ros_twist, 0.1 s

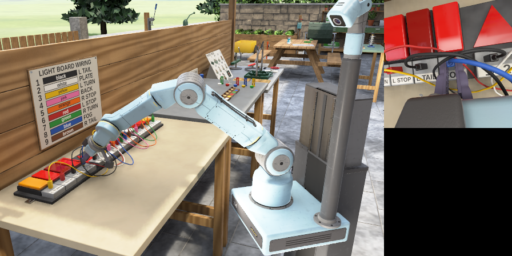R 743 -219 907, 55 -37 -75, -54 -84 2, 12. Base. Camera 631 1047 1460, -23 -91 -33, -97 24 0

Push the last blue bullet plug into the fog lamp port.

twist: {linear: {x: 0.000, y: -0.005, z: -0.051}, angular: {x: 0.00, y: 0.00, z: 0.00}}
gripper: {position: 0.000}
cmd_vel: {linear: {x: 0.000, y: 0.000}, angular: {z: 0.00}}
